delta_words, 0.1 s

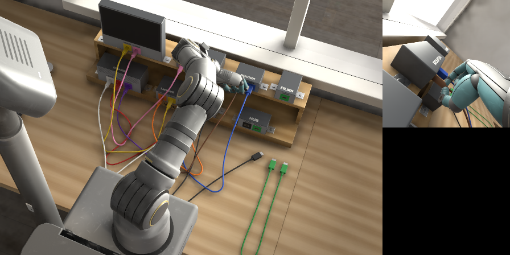R 188 1255 971, 33 95 -1, 89 -31 -34, 0, tips 12 31 89, 16 45 92, 6 37 53. Base. Camera 2160, 3 83 56, 100 -4 0

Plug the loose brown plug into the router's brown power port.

R right 2 up 2 away 8 tipaway 0 open 1t504510495i503488492m500500500 B500500500
